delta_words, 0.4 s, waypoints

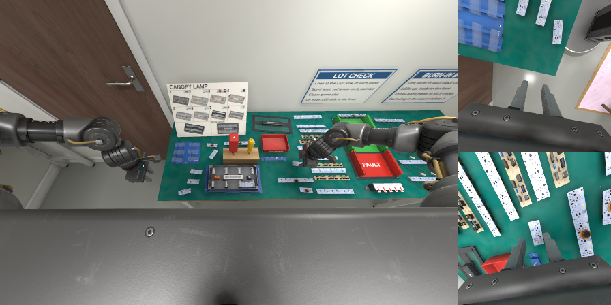R 382 732 350, 3 99 17, -13 17 -98, 36. L -350 640 235, 0 100 1, 1 1 -100, 28. Base. Camera 783, 0 88 48, 100 0 0

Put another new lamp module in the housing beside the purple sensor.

R down 32 away 1 tipaway 0 L right 0 B500500500
